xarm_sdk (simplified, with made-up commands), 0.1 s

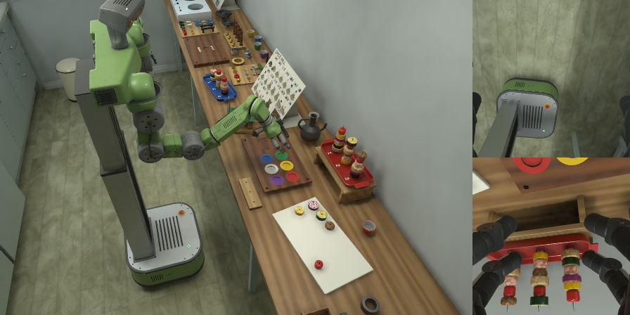R 636 -234 1072, 55 -13 -82, 22 97 0, 56, tips 18 -36 147, 18 36 147, -18 36 147, -18 -36 147. L 95 749 1009, 0 0 -100, 100 10 0, 126, tips 18 74 147, 18 -74 147, -18 -74 147, -18 74 147. Base. Camera 108 -1283 2141, 20 68 -71, 96 -28 0
right.set_servo_cartesian([635.9, -234.4, 1072.3, -179.8, 34.7, 167.2])
right.set_gripper_position(377)
right.move_thumb(18.4, -36.2, 146.7)
right.move_index(18.4, 35.7, 147.0)
right.move_middle(-18.4, 36.2, 146.7)
right.move_ring(-18.4, -35.9, 146.5)
left.set_servo_cartesian([95.3, 749.2, 1008.6, 180.0, 0.0, 95.5])
left.set_gripper_position(850)
left.move_thumb(18.4, 74.0, 146.6)
left.move_index(18.4, -74.0, 146.6)
left.move_middle(-18.4, -74.0, 146.6)
left.move_ring(-18.4, 74.1, 146.5)
base.move(0.0, 0.0, 0.0)

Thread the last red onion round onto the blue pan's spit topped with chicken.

right.set_servo_cartesian([652.5, -285.0, 1040.8, -179.7, 35.1, 165.2])
right.set_gripper_position(378)
right.move_thumb(18.4, -35.6, 146.7)
right.move_index(18.4, 36.0, 147.0)
right.move_middle(-18.4, 35.8, 146.7)
right.move_ring(-18.4, -35.7, 146.5)
left.set_servo_cartesian([95.2, 749.7, 1008.3, 180.0, 0.0, 95.5])
